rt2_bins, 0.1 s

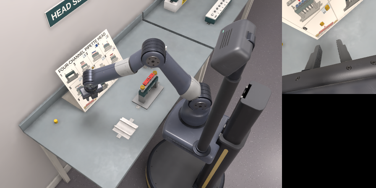R 569 236 138, 25 -13 -96, -42 -91 1, 37. Base. Camera -111 793 1262, 33 -51 -79, -84 -55 1

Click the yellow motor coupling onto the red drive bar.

0 139 143 122 126 124 143 169 128 128 128
